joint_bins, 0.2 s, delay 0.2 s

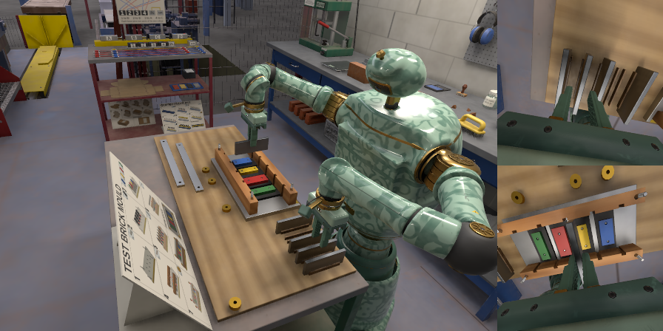R joints 122 53 -91 114 -115 122 20, 450 -237 1035, -1 1 -100, 0 -100 -1, 10. L joints 110 46 -92 123 -119 111 41, 425 175 952, 0 1 -100, 0 -100 -1, 28. Torso joints 245. Base. Camera 870 644 1564, -36 -76 -54, -92 39 5

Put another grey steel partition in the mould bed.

120 134 126 132 124 120 129 16 128 128 128 128 128 128 128 65 128 128 128 128
